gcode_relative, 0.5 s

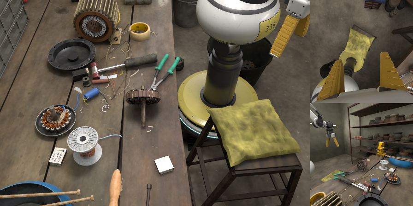R 327 -249 951, 0 0 -100, 0 -100 0, 111. Camera 570 -1017 1526, -47 44 -76, 69 72 -1

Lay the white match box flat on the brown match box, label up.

G91 G1 X-34.1 Y-68.4 Z0.1 A-0.1 B-3.0 C-4.8 S111.0
